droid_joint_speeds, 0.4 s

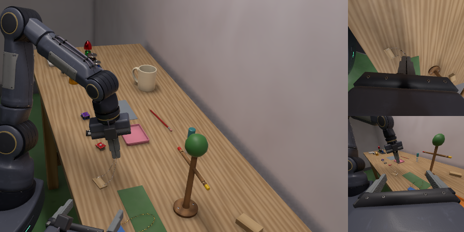R joints 3 25 -1 102 66 79 49, 444 -44 1009, -4 99 -11, 100 4 7, 110. L joints 8 -4 17 114 -25 63 131, 374 244 946, 20 3 -98, 89 40 20, 1. Torso joints 385. Camera 724 -615 1659, -18 83 -52, 95 28 11

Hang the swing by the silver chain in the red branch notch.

[0.00, 0.00, 0.00, 0.00, 0.00, 0.00, 0.00, 0.00, -0.19, -0.46, 0.02, 0.06, 0.12, -0.01, -0.62, 1.00, 0.000]
